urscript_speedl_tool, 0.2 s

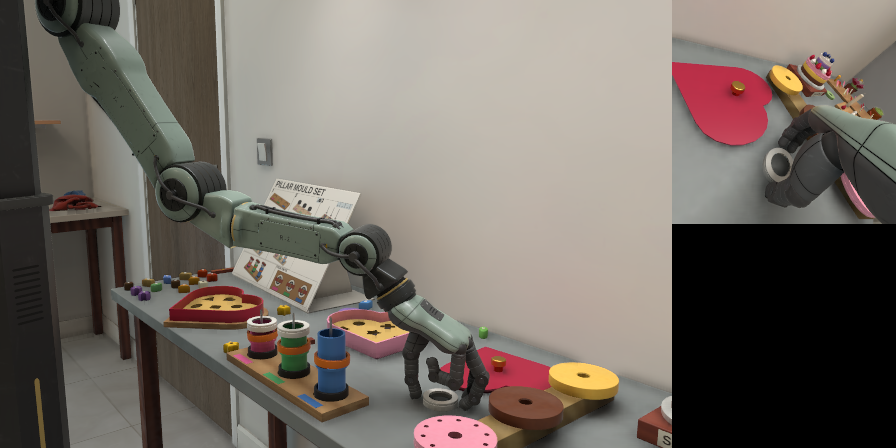R 165 442 938, 0 100 0, 94 1 -35, 62, tips 19 16 149, 31 96 150, 8 97 150, -13 49 79. Base. Camera 1262, 0 17 98, 100 1 0

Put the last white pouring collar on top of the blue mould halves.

speedl(in_tool([-0.001, 0.001, 0.003, -0.01, -0.02, 0.02]), a=5)
rq_move(118)
set_thumb([0.000, 0.000, 0.000])
set_index([0.000, 0.000, 0.000])
set_middle([0.000, 0.000, 0.000])
set_ring([0.000, 0.000, 0.000])
set_base([0.000, 0.000, 0.00])
